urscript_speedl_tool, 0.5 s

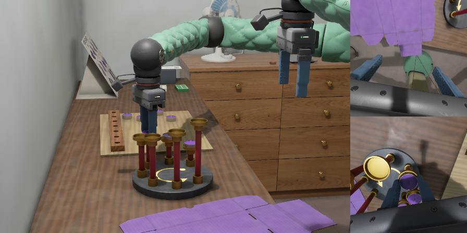R -73 412 1270, 0 100 0, -48 0 88, 36. L 247 224 1000, 0 100 0, -8 0 100, 110. Base. Camera 548, 0 28 96, 100 0 0

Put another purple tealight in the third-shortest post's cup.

speedl(in_tool([0.000, 0.000, 0.000, 0.00, 0.00, 0.00]), a=5) # right
rq_move(124) # right
speedl(in_tool([0.000, 0.000, 0.000, 0.00, 0.00, 0.00]), a=5) # left
rq_move(0) # left
set_base([0.000, 0.000, 0.000])
